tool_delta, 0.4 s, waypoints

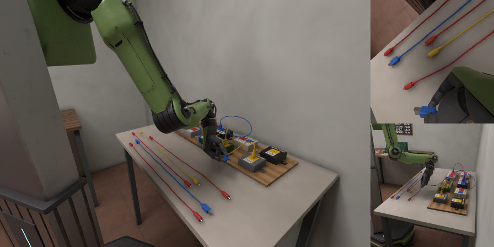R 143 360 583, 66 36 -66, -51 86 -4, 0, tips 15 38 124, 16 62 126, 7 44 64, -10 38 59. Base. Camera 1258, -1 36 93, 100 2 0

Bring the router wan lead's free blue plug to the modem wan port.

R530474504504510571500t505532483i507462480m500500500r500500500 B500500500
